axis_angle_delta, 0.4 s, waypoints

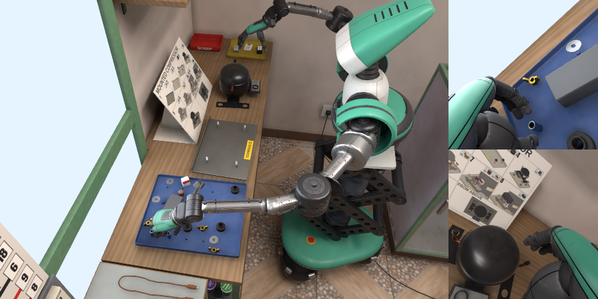R 523 -296 1042, -1 0 -100, 100 0 -1, 96, tips 15 -12 123, 21 106 124, 4 106 125, -13 107 122, -28 104 102. L 613 575 848, 1 1 -100, -100 -1 -1, 28, tips 16 -26 125, 23 -68 126, 7 -69 125, -10 -41 66, -21 -39 59. Base. Camera 288 1082 1848, 18 -66 -73, -97 -26 0

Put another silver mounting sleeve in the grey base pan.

right position: 0.0 0.0 0.0; thumb: 0.0 0.0 0.0; index: 0.0 0.0 0.0; middle: 0.0 0.0 0.0; ring: 0.0 0.0 0.0; little: 0.0 0.0 0.0
left position: 0.1 0.0 -1.9; rotation: 0.95 0.32 0.02 0.4; gripper: 1.4; thumb: 0.0 -0.8 0.0; index: 0.0 0.9 0.0; middle: 0.0 0.8 0.0; ring: 0.0 0.0 0.0; little: 0.0 0.0 0.0
